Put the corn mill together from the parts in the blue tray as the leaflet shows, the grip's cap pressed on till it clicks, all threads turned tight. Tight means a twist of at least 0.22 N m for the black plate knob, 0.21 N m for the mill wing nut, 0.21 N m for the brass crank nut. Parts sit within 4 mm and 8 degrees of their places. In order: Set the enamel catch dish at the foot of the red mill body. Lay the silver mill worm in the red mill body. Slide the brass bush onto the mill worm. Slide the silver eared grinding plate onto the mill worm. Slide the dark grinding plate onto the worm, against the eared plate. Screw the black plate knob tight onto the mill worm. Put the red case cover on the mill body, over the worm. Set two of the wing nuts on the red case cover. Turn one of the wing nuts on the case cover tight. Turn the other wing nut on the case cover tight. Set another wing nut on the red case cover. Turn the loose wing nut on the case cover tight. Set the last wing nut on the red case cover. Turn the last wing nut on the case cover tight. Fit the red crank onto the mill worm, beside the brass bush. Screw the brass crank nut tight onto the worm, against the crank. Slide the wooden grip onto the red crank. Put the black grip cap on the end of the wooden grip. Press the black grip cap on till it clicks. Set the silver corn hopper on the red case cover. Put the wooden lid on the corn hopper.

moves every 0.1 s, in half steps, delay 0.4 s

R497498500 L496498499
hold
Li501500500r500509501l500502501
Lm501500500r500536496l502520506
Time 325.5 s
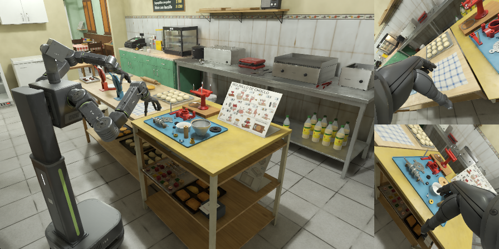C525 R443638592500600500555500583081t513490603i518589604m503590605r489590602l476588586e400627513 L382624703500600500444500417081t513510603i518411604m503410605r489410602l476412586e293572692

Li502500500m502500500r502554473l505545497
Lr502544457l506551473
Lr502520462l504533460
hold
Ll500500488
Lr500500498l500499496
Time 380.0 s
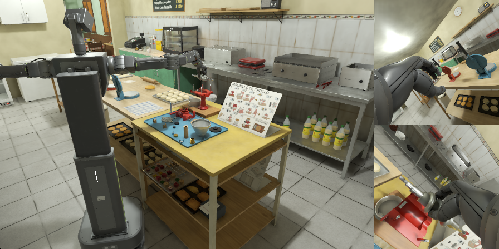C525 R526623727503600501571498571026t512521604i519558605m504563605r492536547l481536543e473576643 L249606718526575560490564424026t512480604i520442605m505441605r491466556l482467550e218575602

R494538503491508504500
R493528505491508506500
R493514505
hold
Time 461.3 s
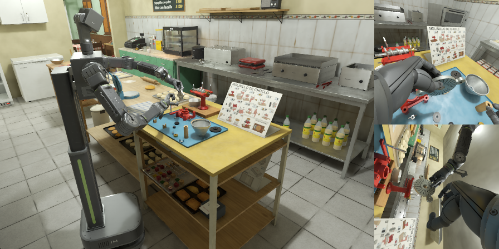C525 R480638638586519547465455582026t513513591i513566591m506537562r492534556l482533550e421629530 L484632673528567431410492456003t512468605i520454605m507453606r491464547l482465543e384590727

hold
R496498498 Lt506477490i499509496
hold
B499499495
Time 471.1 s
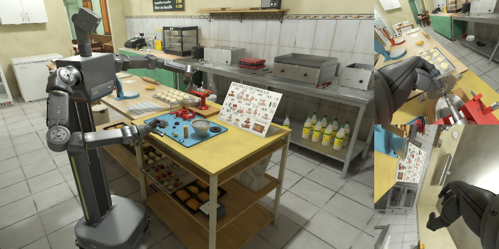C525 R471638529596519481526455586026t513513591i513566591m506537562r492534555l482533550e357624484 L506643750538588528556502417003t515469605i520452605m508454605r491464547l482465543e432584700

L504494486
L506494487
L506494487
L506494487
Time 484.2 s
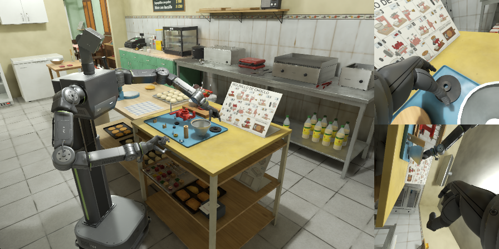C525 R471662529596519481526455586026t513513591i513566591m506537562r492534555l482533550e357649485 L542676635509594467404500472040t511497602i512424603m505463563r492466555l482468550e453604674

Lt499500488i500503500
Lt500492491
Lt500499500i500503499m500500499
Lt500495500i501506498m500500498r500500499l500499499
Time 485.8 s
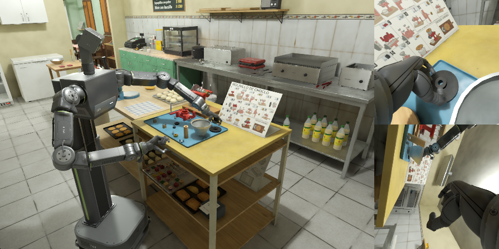C525 R471662529596519481526455586026t513513591i513566591m506537562r492534556l482533550e357649485 L544687634510594467404500472024t513486590i514436592m505463563r492466556l482467550e455610669

hold
hold
Lt500497501i500504501
hold
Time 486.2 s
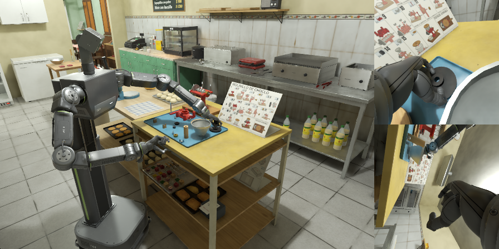C525 R471662529596519481526455586026t513513591i513566591m506537562r492534556l482533550e357649485 L544691633510594467404500472024t514486590i514436591m505463563r492466556l482467550e455614666

Lt500496501i500505501
Li500505500
Li500505500
Lt500497500i500499500
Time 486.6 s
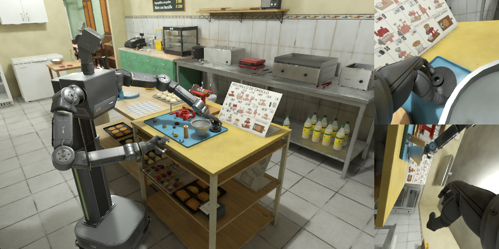C525 R471662529596519481526455586026t513513591i513566591m506537562r492534556l482533550e357648485 L544691633510594467404500472023t514485590i514437591m505463563r492466556l482467550e455614665

Lt500496500
hold
L498506500t500496501
hold
Lt499497501
Lt499497501
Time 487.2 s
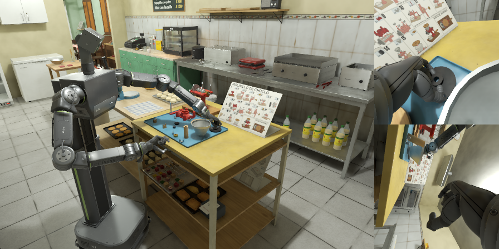C525 R471662529596519481526455586026t513513591i513566591m506537562r492534555l482533550e357649485 L544691633510594467404500472017t515481590i514439590m505463563r492466556l482467550e456614665

Lt499496499i500505499m500500499r500500499l500500499
Lt500488496i502512496m500500497r500500497l501500498
Lt501481493i504519492
Lt501481493m500500497l501500498
Lt501480492i503519491m500500497r500500498l501500498
Lr500500498
Lm500500497r500500498l500500498
Lr500500498l500500498
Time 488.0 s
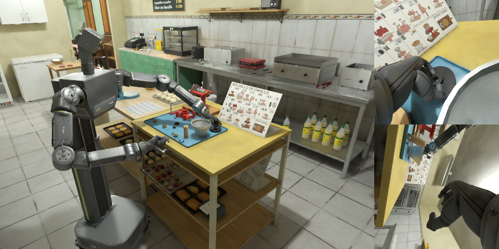C525 R471662529596519481526455586026t513513591i513566591m506537562r492534556l482533550e357649485 L544691633510594467404500472014t516479590i515441590m505463560r492466554l482467549e456614665

L498502502
L500496502t503481492m500500498r500500498l500500498
L500486502
L500472502t505481491i492517490m500500498r500499498l500499499
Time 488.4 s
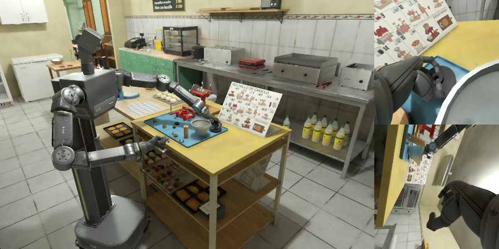C525 R471662529596519481526455586026t513513591i513566591m506537562r492534555l482533550e357649485 L544691632509594467404500472011t515478590i526444591m505463557r492466552l483467547e456614665

L498458502t505480490i492518489m500499498l500499499
L494442501t500490496i498507499e499462520
L494436501t498511505i498493506m500500501r500500501l500500501
L494450499t498506505i498499506m500501509r500501507l500501507
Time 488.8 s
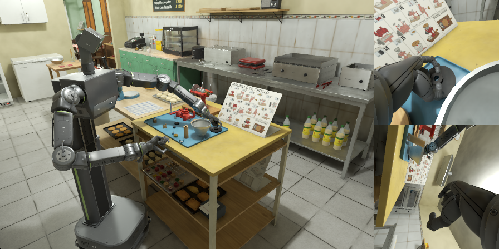C525 R471662529596519481526455586026t513513591i513566591m506537562r492534555l482533550e357649485 L544691632509594467404500472009t514475590i526445591m505463555r492467549l482467544e456614665

Lt498503503i497500504m500501509
Lt499499501i499503501
Lt500496500i501505500
L498496500t500496500m500500501
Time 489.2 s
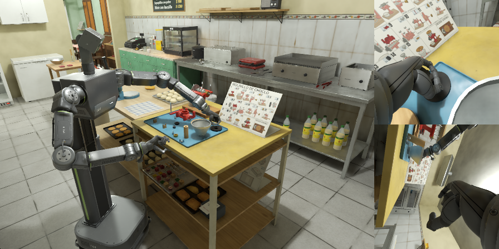C525 R471662529596519481526455586026t513513591i513566591m506537562r492534556l482533550e357649485 L544683633510594467404500472000t516465587i518455587m505462553r492466548l482466544e455608669

hold
Lt500496500
Lt500498498i500504497m500500498r500499499l501500498
L496494499t500498498r500500498
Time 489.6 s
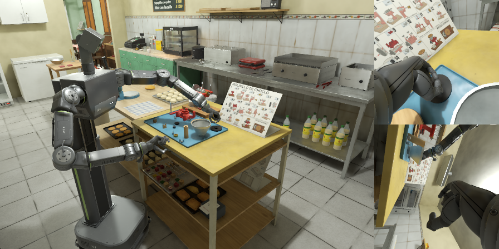C525 R471662529596519481526455586026t513513591i513566591m506537562r492534556l482533550e357649485 L544679633510594467404500472000t515468590i516455592m505464562r492467555l482467550e455607670

L496488499i500504498m500500497r500500498
L496484499r500500498l500500498
Lm500500498
Lm500500498r500499498
Ll500499499
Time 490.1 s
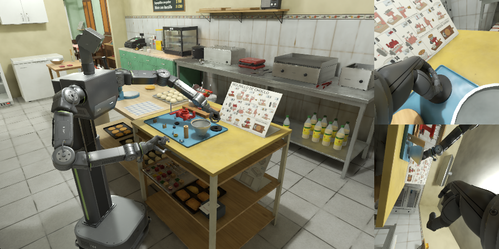C525 R471662529596519481526455586026t513513591i513566591m506537562r492534556l482533550e357649485 L544679633510594467404500472000t514466590i516457591m505464561r492466554l482467549e455606670

hold
hold
L498498502500498500500t500499500i500501499
L497496504500494500500t500507501i499492500m500500502r500500502l500500501
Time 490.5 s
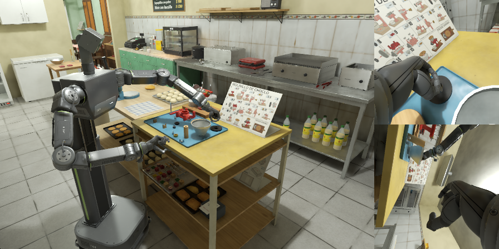C525 R471662529596519481526455586026t513513591i513566591m506537562r492534555l482533550e357649485 L544677633510594467404500472000t514467590i516458592m505463557r492466551l482466547e455606671

L497496510500486500500t500514500i498481500m500499503l500501502
L496494514500478500500t499517501i497479500m500499503r499500503l500501503
L496494518500468500500t499514501m500500502
L497492520500464500500t499508500m500501502r500500502
L497492520500464498500
L498492518500468498500t500501499m500500501
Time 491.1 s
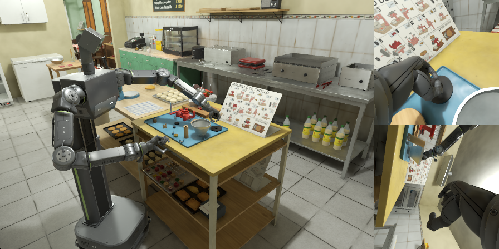C525 R471662529596519481526455586026t513513591i513566591m506537562r492534556l482533550e357649485 L544677634511594467405500469003t514472591i515450592m505463559r492466553l482467547e455605671

L496494514500474500500
L497496510500482500500
hold
hold
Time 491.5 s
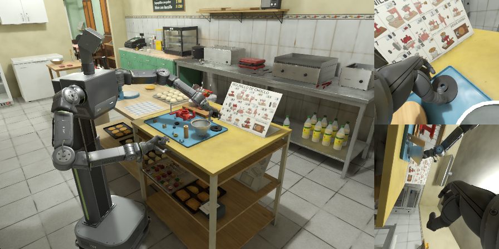C525 R471662529596519481526455586026t513513591i513566591m506537562r492534556l482533550e357649485 L544676637517594470414500449024t513486591i513435592m505464562r492466555l482467550e454605671

hold
hold
L498506500
L498516498502500500500
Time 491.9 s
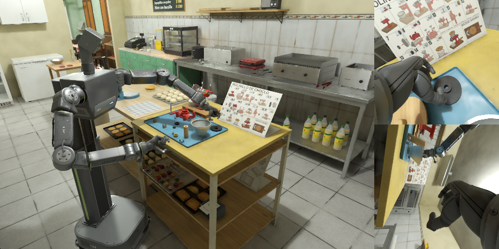C525 R471662529596519481526455586026t513513591i513566591m506537562r492534556l482533550e357649485 L544676639520594472419500441024t513486590i513435592m505463562r492466555l482467550e455605671

L501534494
L501548492e510526467
L503554490e511530461
L501552492
L501540492
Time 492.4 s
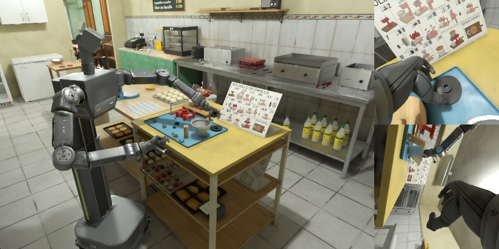C525 R471662529596519481526455586026t513513591i513566591m506537562r492534556l482533550e357649485 L544677639520594472419500441024t513486590i513435592m505463562r492466555l482467550e455606671

L499532494
L501522496
L498518498
L498510498
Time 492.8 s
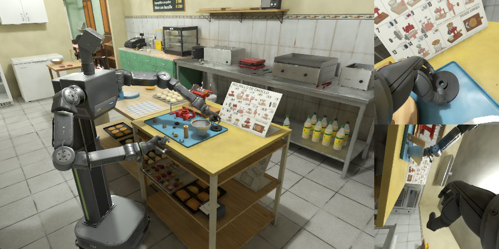C525 R471662529596519481526455586026t513513591i513566591m506537562r492534556l482533550e357649485 L545685638520594473419500441024t513486590i513435592m505463562r492466555l482467550e456610665

hold
hold
hold
Lt500498500i500503500
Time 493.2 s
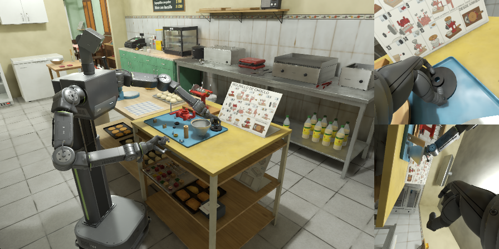C525 R471662529596519481526455586026t513513591i513566591m506537562r492534556l482533550e357649485 L546690637520594473419500441024t513486590i513435592m505463562r492466555l482467550e457613662

Lt501496500i501505500
L498504498
Lt500497501i500504501
Lt500498501i500504501
L498502500i500500501
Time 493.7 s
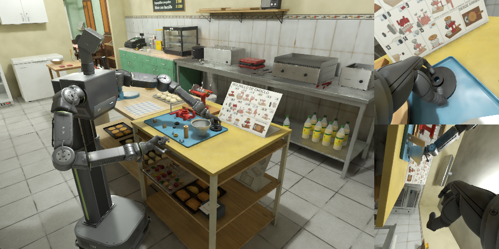C525 R471662529596519481526455586026t513513591i513566591m506537562r492534555l482533550e357649485 L546691637520594473419501441023t513485590i513436591m505463562r492466555l482467550e457614662

Lt500497500i500499500
Lt500496500
Lt500496500
Lt500496500
Lt500497499i501504499
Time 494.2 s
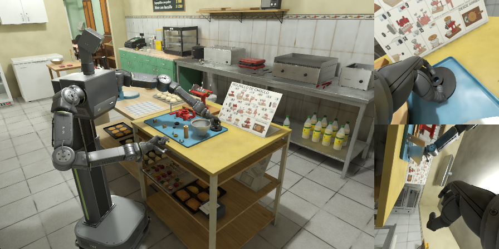C525 R471662529596519481526455586026t513513591i513566591m506537562r492534555l482533550e357649485 L546691637520594473419500441017t514481590i514440591m505463562r492466555l482467550e457614662

Lt500490497i502512496m500500498r500500498l500500499
Lt501483493i503519491m500500497l501500498
Lt501481492i503519490r500500498
Lt502480492i504519490m500500497r500500498l501499498
Lr500500498l501500498
Li504520490m500500497r500500498l500500498
Lr500500498l500500498
hold
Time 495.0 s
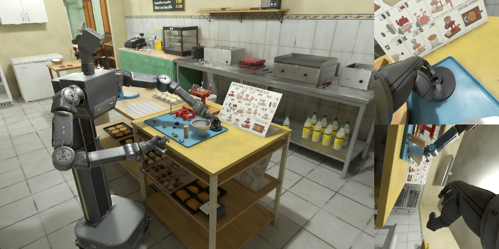C525 R471662529596519481526455586026t513513591i513566591m506537562r492534556l482533550e357649485 L546691636520594473419500441014t514479590i514441591m505463558r492466552l483467547e457614662

L498494502t502480491m500500498r500500498l500500498
L496486501
L496472501m500500498r500500498l500499499
L496458501500498500500
L496442501
L496434501m500499499r499499499l500499499
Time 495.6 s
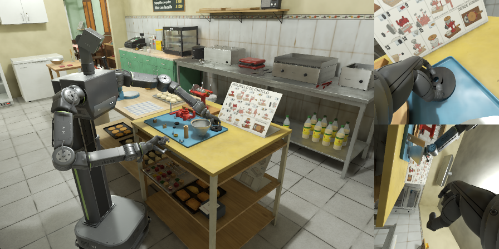C525 R471662529596519481526455586026t513513591i513566591m506537562r492534556l482533550e357649485 L546691636520594473419500441014t514479591i514441591m505463555r492466549l482467544e457614662

L496440499e498464514
L496454499
L496470499
Lr500499499
